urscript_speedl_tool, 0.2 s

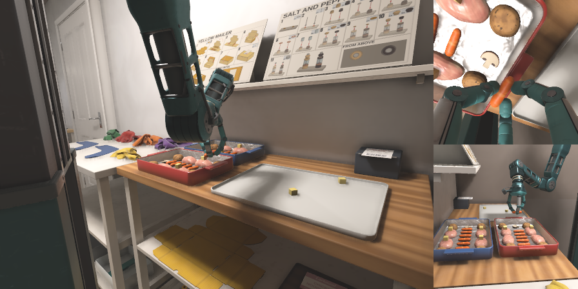R -27 177 760, 4 100 -5, 75 -7 -66, 20, tips 0 -19 152, 15 9 152, -16 9 151. Base. Camera 270, -1 19 98, 100 5 0

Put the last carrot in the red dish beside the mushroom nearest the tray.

speedl(in_tool([0.048, -0.208, 0.035, -0.15, -0.10, 0.18]), a=5)
rq_move(247)
set_thumb([0.000, 0.000, 0.000])
set_index([0.000, 0.000, 0.000])
set_middle([0.000, 0.000, 0.000])
set_base([0.000, 0.000, 0.00])
